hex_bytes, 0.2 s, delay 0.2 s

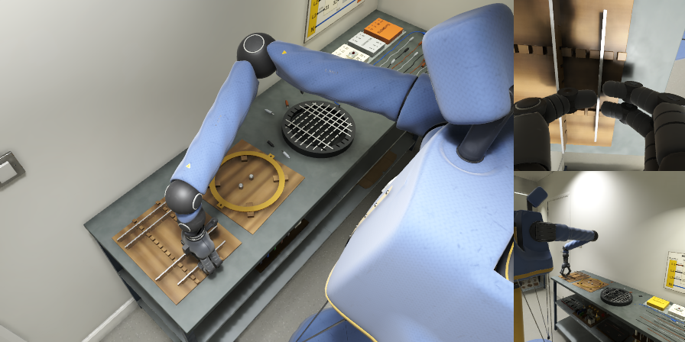R -175 1190 569, 0 100 1, 74 1 -67, 5, tips 0 -15 159, 15 13 160, -15 13 160. Camera 1233, 0 79 62, 100 0 0

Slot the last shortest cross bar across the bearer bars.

801803833800800800F75800800800800800800800800800
